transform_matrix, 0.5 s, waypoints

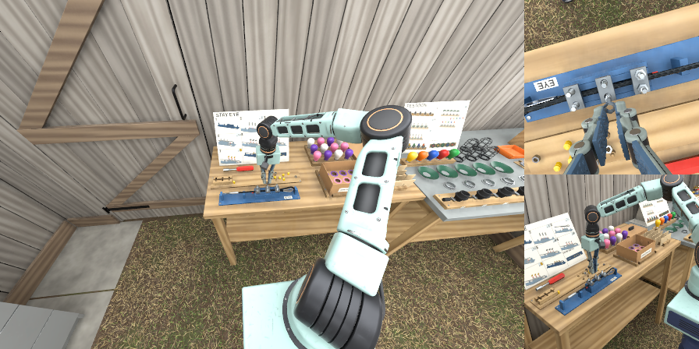R 549 39 105, 1 0 -100, 1 100 0, 12. Base. Camera -1 126 725, 68 -8 -73, -12 -99 0
matrix: -1.000 0.012 0.009 0.549 0.012 1.000 0.000 0.039 -0.009 0.000 -1.000 0.105; gripper: 0.012
base: 0.000 0.000 0.000

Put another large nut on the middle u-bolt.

matrix: -1.000 0.012 0.001 0.544 0.012 1.000 0.009 0.037 -0.001 0.009 -1.000 0.091; gripper: 0.000
